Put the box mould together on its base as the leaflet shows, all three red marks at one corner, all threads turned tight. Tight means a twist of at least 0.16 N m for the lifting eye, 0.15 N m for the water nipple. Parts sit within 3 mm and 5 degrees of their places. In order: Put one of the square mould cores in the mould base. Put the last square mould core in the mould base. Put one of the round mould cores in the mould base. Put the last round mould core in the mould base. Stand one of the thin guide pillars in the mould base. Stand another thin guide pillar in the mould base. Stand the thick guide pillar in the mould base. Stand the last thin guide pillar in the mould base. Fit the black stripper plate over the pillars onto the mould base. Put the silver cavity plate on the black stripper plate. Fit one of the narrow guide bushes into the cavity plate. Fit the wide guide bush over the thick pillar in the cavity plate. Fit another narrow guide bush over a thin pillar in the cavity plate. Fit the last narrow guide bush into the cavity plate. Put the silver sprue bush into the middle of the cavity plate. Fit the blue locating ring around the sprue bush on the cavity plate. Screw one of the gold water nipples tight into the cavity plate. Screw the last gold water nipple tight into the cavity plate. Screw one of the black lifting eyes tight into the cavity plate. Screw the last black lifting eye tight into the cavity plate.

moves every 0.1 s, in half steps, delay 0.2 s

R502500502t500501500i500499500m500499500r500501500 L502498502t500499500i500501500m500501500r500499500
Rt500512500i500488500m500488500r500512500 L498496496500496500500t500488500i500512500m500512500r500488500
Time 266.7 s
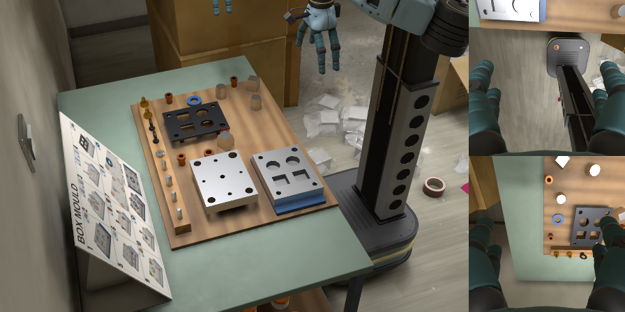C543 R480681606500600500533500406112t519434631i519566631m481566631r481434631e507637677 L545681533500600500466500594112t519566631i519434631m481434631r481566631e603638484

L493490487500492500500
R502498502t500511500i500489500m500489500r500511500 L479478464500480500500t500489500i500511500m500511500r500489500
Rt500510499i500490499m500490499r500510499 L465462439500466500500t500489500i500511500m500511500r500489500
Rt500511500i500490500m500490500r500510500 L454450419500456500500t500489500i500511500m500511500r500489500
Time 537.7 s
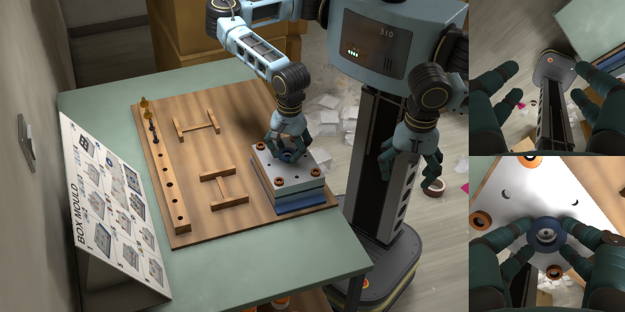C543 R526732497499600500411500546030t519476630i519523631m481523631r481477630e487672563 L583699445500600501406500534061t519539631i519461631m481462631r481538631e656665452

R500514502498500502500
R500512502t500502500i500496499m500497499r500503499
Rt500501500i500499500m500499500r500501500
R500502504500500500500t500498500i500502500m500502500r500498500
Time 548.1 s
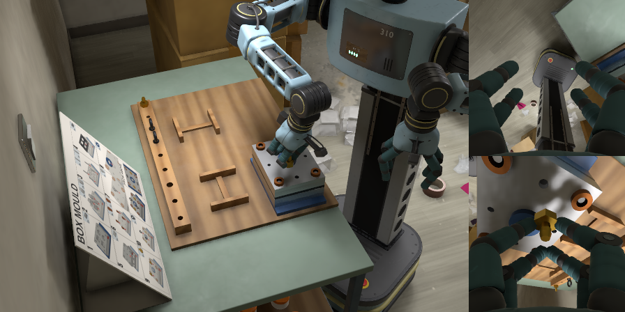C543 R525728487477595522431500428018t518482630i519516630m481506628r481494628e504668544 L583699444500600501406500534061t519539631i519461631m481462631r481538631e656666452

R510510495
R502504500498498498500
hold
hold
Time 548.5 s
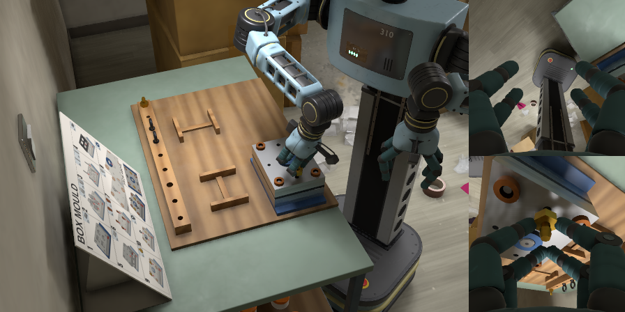C543 R528730485477595521433500426018t518482630i519516630m481506628r481494628e506669541 L583699445500600501406500534061t519539631i519461631m481462631r481538631e656665452

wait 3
R498498504
hold
R498498504
R498498504
hold
hold
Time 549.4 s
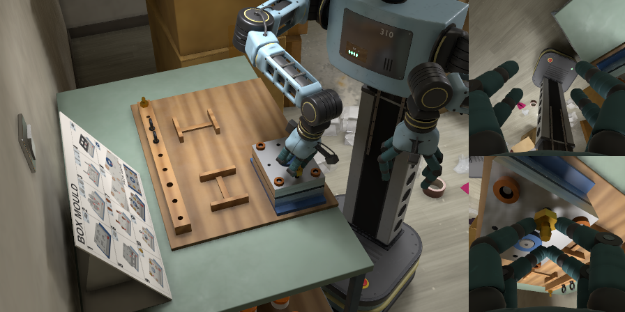C543 R528730485477595520433500426018t518482630i519516630m481506628r481494628e506669542 L583699445500600501406500534061t519539631i519461631m481462631r481538631e656666452

R498506502
R498512502500502500500
R498516502
R500514502
hold
R500504504
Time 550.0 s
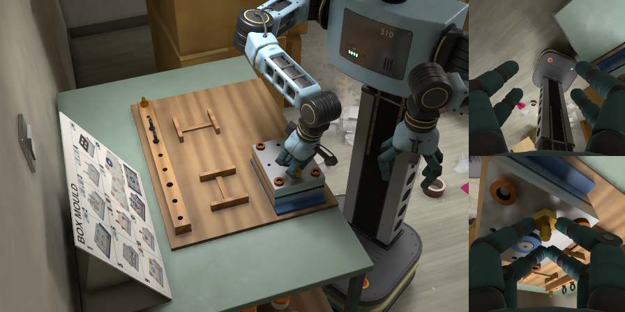C543 R527732485477595521432500426018t518482630i519516630m481506628r481494628e506670541 L583699445500600501406500534061t519539631i519461631m481462631r481538631e656666452

hold
hold
R500502506500522500500
R503502508500548500500
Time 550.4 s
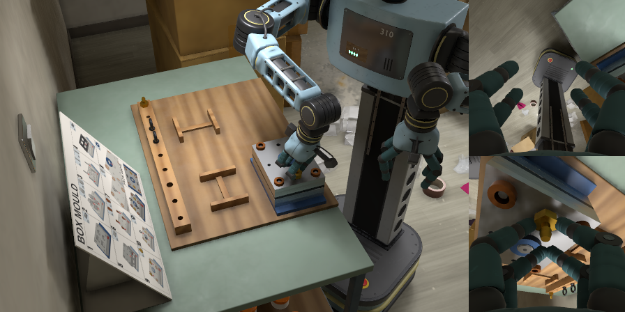C543 R528733485478595521432500426018t518482630i519516630m481506628r481494628e506670542 L583699445500600501406500534061t519539631i519461631m481462631r481538631e656666452

R507502510500588500500
R511502511500620500500
R515502509502644500500
R517502507502654500500
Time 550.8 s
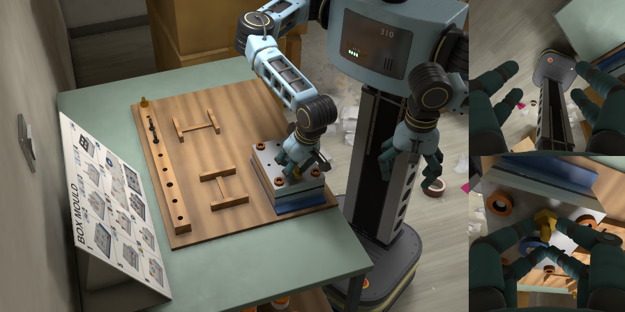C543 R529733486487595527410500457018t518482630i519516630m481506628r481494628e506672541 L583699445500600501406500534061t519539631i519461631m481462631r481538631e656666452

R518502503502656500500
R518500501502658500500t500508498i500485494
R516500495502658500500
R513502493500658498500
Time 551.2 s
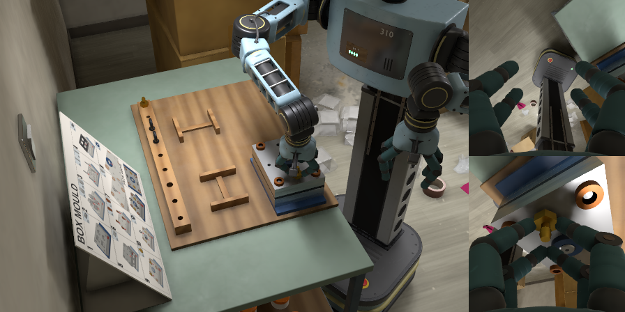C543 R532733486512595528408500540018t518482630i519516630m481506628r481494628e503675544 L583699445500600501406500534061t519539631i519461631m481462631r481538631e656666452

R511502489500658498500e452494550
R509500487500658498500e454486552
R505500486502658498500e460480551
R501500484500658498500e466480547
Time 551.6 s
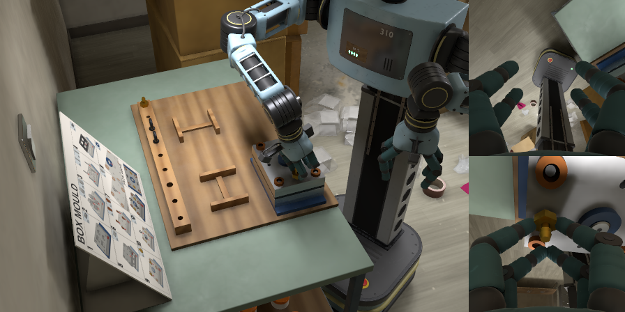C543 R535733483528596508472500596018t518482630i519516630m481506628r481494628e495674552 L583699445500600501406500534061t519539631i519461631m481462631r481538631e656666452

R497502484500658496500e473476540
R493500487500658496500e482466531
R489500489498658496500e495456516
R487502491498656498500
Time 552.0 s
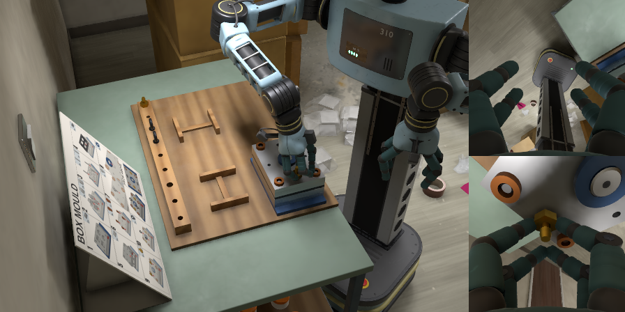C543 R534733480524595483556500583018t518482630i519516630m481506628r481494628e490670559 L583699445500600501406500534061t519539631i519461631m481462631r481538631e656666452

R483502493498656498500
R482502497500656498500
R482502501500656498500
R482500505498648500500
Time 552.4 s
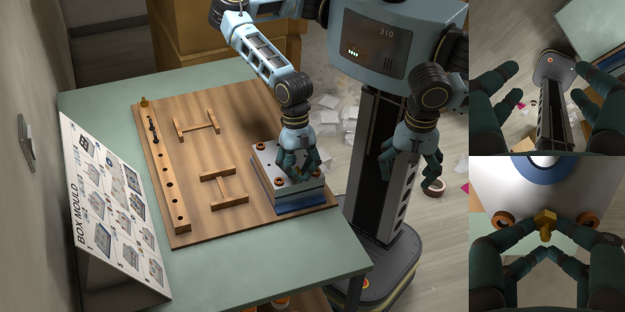C543 R531733478503595470600500510018t518482630i519516630m481506628r481494628e492662559 L583699445500600501406500534061t519539631i519461631m481462631r481538631e656665452

R486500505498608502500
R492500505498562502500
hold
hold
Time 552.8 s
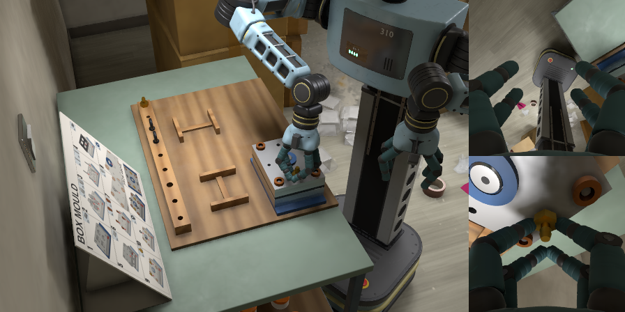C543 R529733478483595474585500447018t518482630i519516630m481506628r481494628e497658554 L583699444500600501406500534061t519539631i519461631m481462631r481538631e656665452

hold
hold
R500502502500496500500t500504499i500492498m500496499r500504499
R500502502500490500500t500501500i500501500m500501500r500501500e500496502
R502500502500466500500t500498500i500502500m500502500r500498500
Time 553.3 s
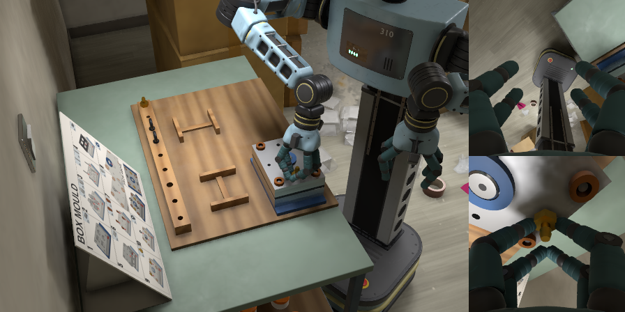C543 R529733478482595475583500444018t518482630i519516630m481506628r481494628e497658553 L583699445500600501406500534061t519539631i519461631m481462631r481538631e656665452

R506500500500438500500t500496500i500504500m500504500r500496500
R512498501500404500500t500495500i500504500m500504500r500495500
R514498503500380500500
R516498505500364498500t500499500m500509501r500491501
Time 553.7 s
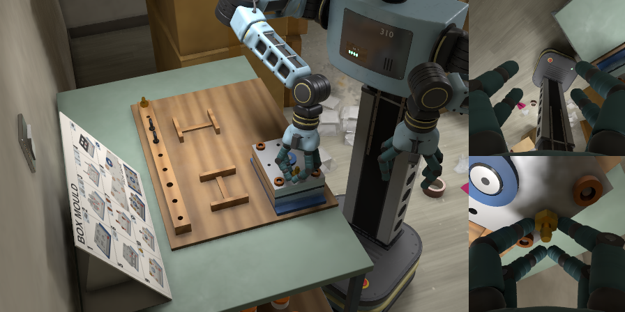C543 R530733478488595472593500462024t518479630i519519630m481509628r481491628e495659556 L583700444500600501406500534061t519539631i519461631m481462631r481538631e656666452

R517496507498358498500i500502500m500510502r500490502
R515498511498354498500m500510502r500490502
R513498513498354498500t501500501i500502501m500507502r500493502
R509500515498354500500m500505501
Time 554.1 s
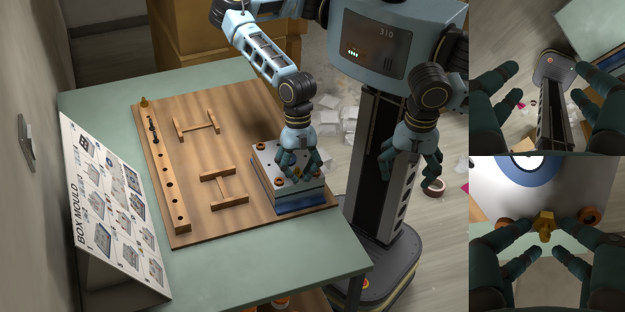C543 R533733479511595472594500535029t518476630i519522630m481517629r481483629e490665560 L583699445500600501406500534061t519539631i519461631m481462631r481538631e656666452

R507498517498354498500m500503501r500497501
R506500520498352498500
R504498520498352498500
R502500520498354498500
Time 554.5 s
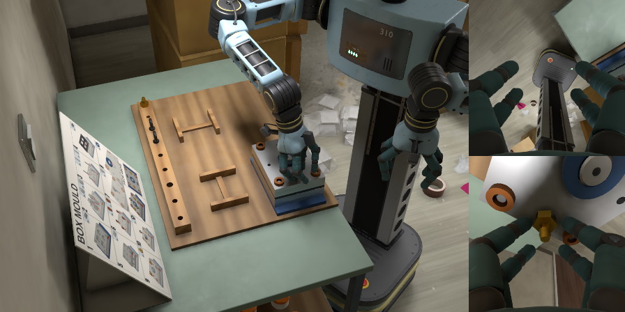C543 R534733481528595489539500592031t519476631i519524631m481523631r481477631e491672557 L583699445500600501406500534061t519539631i519461631m481462631r481538631e656666452

R497498518500354500500
R493500519500354500500
R491498517500354500500
R487498515500354500500e549494454
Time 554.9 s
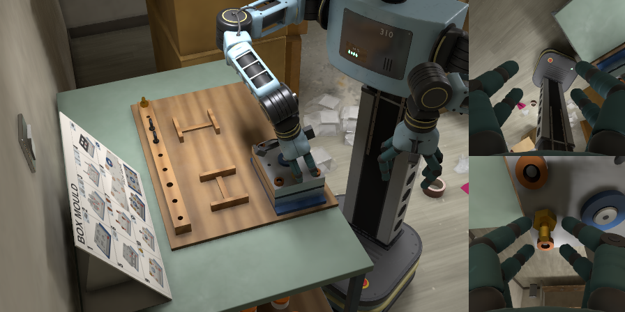C543 R534733484528595513459500591031t519476631i519524631m481523631r481477631e497675549 L583699445500600501406500534061t519539631i519461631m481462631r481538631e656666452

R485498511500354500500e547488458
R483498507500354500500
R484500503500354500500
R484498501498354500500
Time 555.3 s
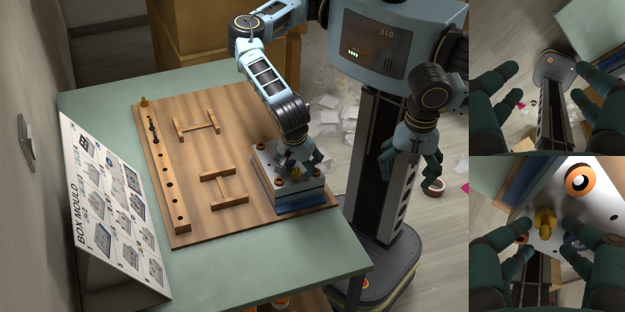C543 R532733486510595529405500533031t519476631i519524631m481523631r481476631e504674543 L583699444500600501406500534061t519539631i519461631m481462631r481538631e656666452

R484500497500354500500
R486498495500354500500
R487498491500354500500t500501500i500498500m500499500r500501500
R491500489500354500500t500504499i500493499m500494499r500507499
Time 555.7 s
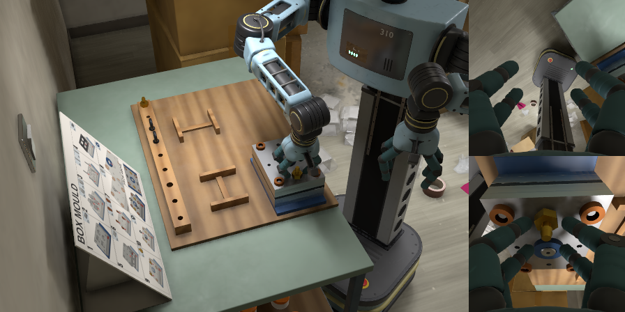C543 R529733486486595527411500453031t519476631i519524631m481523631r481476631e506672541 L583699444500600501406500534061t519539631i519461631m481462631r481538631e656666452

R493500489500360500500t500505500i500495500m500495500r500505500
R495500490500388502500t500505500i500495500m500495500r500505500
R500500494500424500500t500504500i500501500m500496500r500504500
Rt500501499i500497499m500498499r500502499
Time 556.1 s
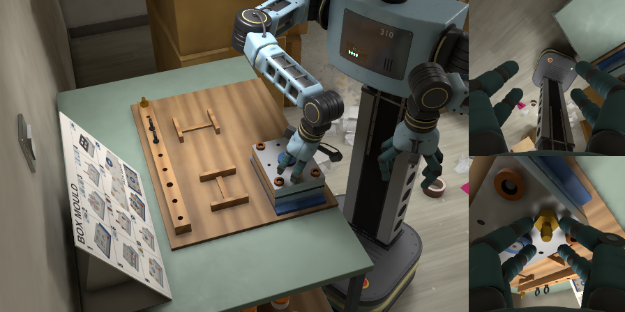C543 R527733483471595509472500404024t519480631i519520631m481519631r481481631e503669544 L583699445500600501406500534061t519539631i519461631m481462631r481538631e656666452

R500500502500492500500t500504498i500492497m500494497r500507497
R500500506500534500500t500507497i500486495m500489496r500511496
R501498512500576500500t500509497i500485495m500488496r500512496
R505498516500614500500r500509497
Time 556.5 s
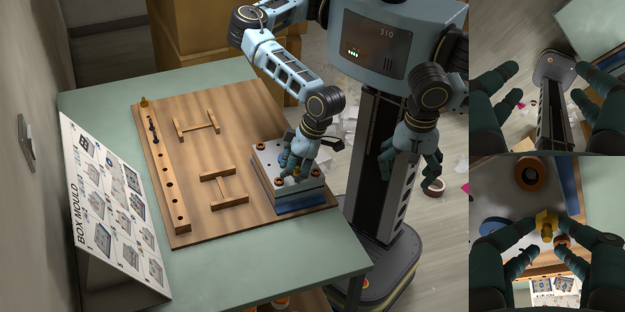C543 R527733482469595502494500400020t519482630i519518631m481515629r481486630e503669544 L583699445500600501406500534061t519539631i519461631m481462631r481538631e656666452

R507498517500638500500t500509497
R511498517500650500500
R515498515500656502500
R517498511500658502500
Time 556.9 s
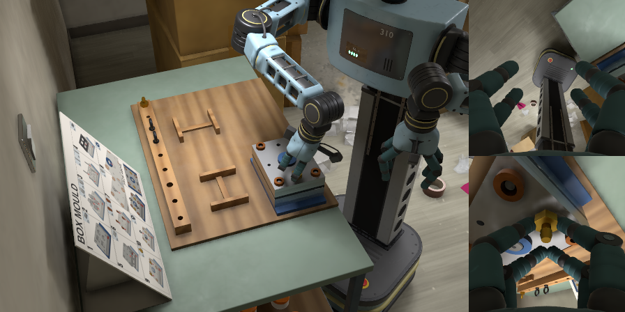C543 R528733484477595520437501422018t519482630i519517631m481507627r481493627e506672541 L583699444500600501406500534061t519539631i519461631m481462631r481538631e656666452

R519498507500658502500e491514509
R518498503500658500500e479512516
R518498499500658500500e468510527
R516498495500658500500e459508537
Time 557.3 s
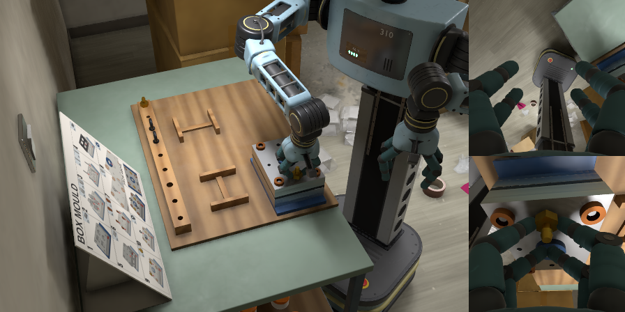C543 R531733486500595531400500499018t519483630i519517631m481507627r481493627e505674542 L583699445500600501406500534061t519539631i519461631m481462631r481538631e656665452

R513498493500660500500e453502542
R511498489500660500500
R507498487500660498500
R503498486500658498500
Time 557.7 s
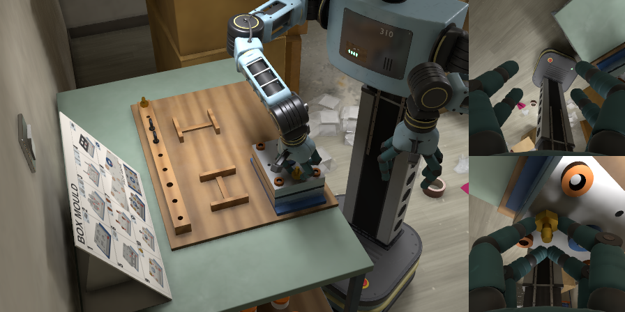C543 R534733485523595520436500577018t519483630i519517631m481507627r481493627e498675548 L583699445500600501406500534061t519539631i519461631m481462631r481538631e656666452

R499498486500658498500
R495498486500658498500
R493498487500660498500
R489498489500658500500
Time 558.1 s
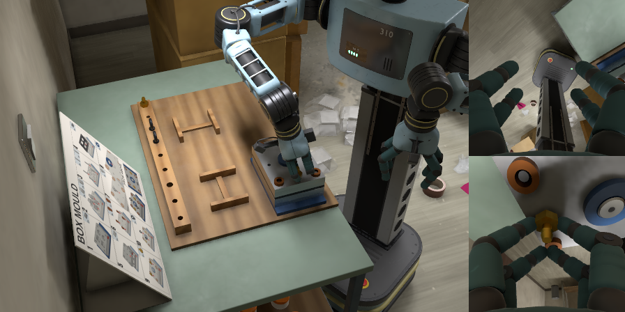C543 R535733481530595494519500598018t519483630i519517631m481507627r481493627e491673557 L583699445500600501406500534061t519539631i519461631m481462631r481538631e656666452

R487498491500658500500
R484498495498658500500
R482498499498660500500
R482498503498660500500e534454469
